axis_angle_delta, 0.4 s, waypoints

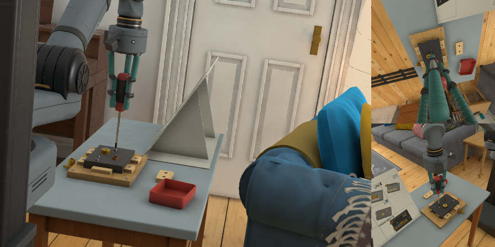R 660 -89 174, -1 1 -100, 48 -88 -1, 28. Camera -883 -416 529, 97 9 -24, 13 -98 12

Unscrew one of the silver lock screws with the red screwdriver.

position: 0.1 0.0 0.0; rotation: 0.00 0.00 -1.00 24.2; gripper: 0.0
